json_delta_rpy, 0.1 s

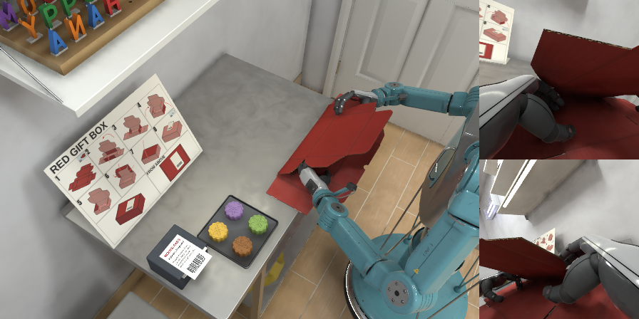R 453 -120 52, 0 97 -23, 89 10 44, 45, tips 15 17 124, 21 77 125, 4 77 125. L 439 102 18, 10 -86 -49, -99 -2 -17, 42, tips 16 -19 124, 21 -75 125, 4 -75 125. Base. Camera 205 906 1116, 33 -50 -80, -83 -55 0

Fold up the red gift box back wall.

{"right": {"grip": 0.45}, "left": {"grip": 0.54}}
